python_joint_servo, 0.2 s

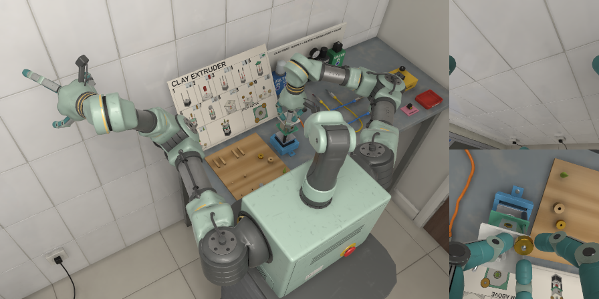R joints 71 58 -66 115 -140 126 115, 438 -311 179, 1 0 -100, 26 97 0, 26, tips 0 -21 147, 18 11 147, -18 10 146. L joints 83 -16 34 120 22 -144 102, 572 356 542, 91 24 -35, 25 -97 -2, 142, tips 0 82 147, 71 -41 147, -71 -41 147. Torso joints 449. Base. Camera -254 419 1236, 52 -35 -78, -54 -84 1
right.servo_j([1.245, 1.020, -1.155, 2.010, -2.450, 2.193, 2.005])
right.gripper.move(0.026)
right.move_thumb(0.000, -0.021, 0.147)
right.move_index(0.018, 0.011, 0.147)
right.move_middle(-0.018, 0.010, 0.146)
left.servo_j([1.453, -0.278, 0.590, 2.097, 0.379, -2.511, 1.778])
left.gripper.move(0.142)
left.move_thumb(0.000, 0.082, 0.147)
left.move_index(0.071, -0.041, 0.147)
left.move_middle(-0.071, -0.041, 0.147)
torso.move(0.449)
base.move(0.000, 0.000, 0.000)

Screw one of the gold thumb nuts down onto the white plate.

right.servo_j([1.328, 1.038, -1.270, 2.007, -2.365, 2.098, 1.434])
right.move_thumb(0.000, -0.021, 0.146)
right.move_middle(-0.019, 0.011, 0.147)
left.servo_j([1.452, -0.278, 0.589, 2.097, 0.379, -2.510, 1.778])
